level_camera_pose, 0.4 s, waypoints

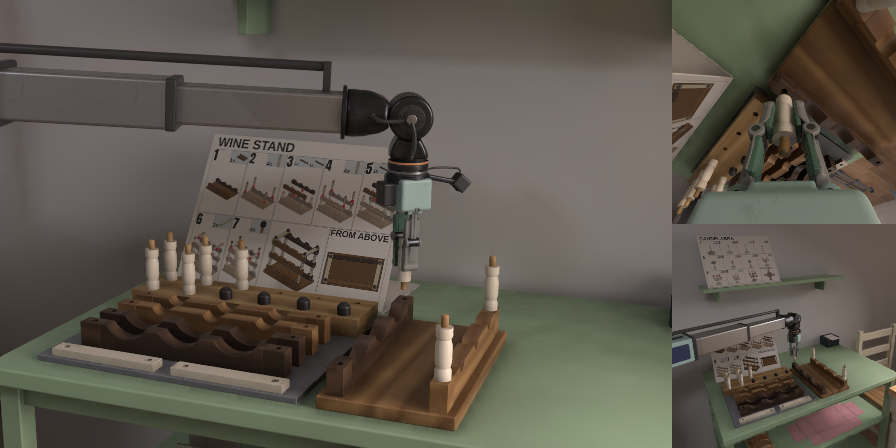R 115 410 1497, 0 100 0, 37 0 -93, 20. Camera 1336, 0 23 97, 100 -1 0
R529602624500600500537500407020

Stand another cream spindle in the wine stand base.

R529604624500600500537500407000
